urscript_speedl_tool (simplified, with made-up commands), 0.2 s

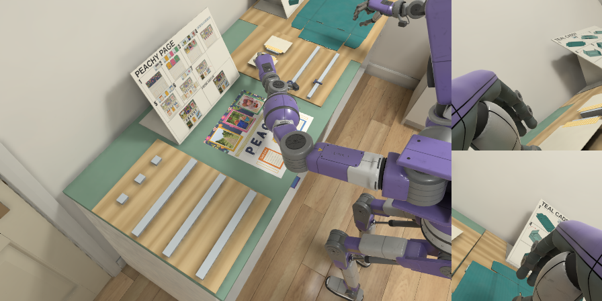R 561 813 1230, -41 86 30, -69 -51 52, 20, tips 15 29 124, 24 64 125, 6 65 125, -10 40 66. L 147 883 1027, -13 70 70, 22 71 -67, 20, tips 15 -29 124, 23 -64 125, 6 -64 125, -10 -40 66. Base. Camera 947, 0 82 57, 100 0 0

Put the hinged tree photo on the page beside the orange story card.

right: speedl(in_tool([0.000, 0.000, 0.000, 0.00, 0.00, 0.00]), a=5)
right: rq_move(202)
right: set_thumb([0.000, 0.000, 0.000])
right: set_index([0.000, 0.000, 0.000])
right: set_middle([0.000, 0.000, 0.000])
right: set_ring([0.000, 0.000, 0.000])
left: speedl(in_tool([0.000, 0.000, 0.000, 0.00, 0.00, 0.00]), a=5)
left: rq_move(202)
left: set_thumb([0.000, 0.000, 0.000])
left: set_index([0.000, 0.000, 0.000])
left: set_middle([0.000, 0.000, 0.000])
left: set_ring([0.000, 0.000, 0.000])
set_base([0.022, -0.032, -0.12])
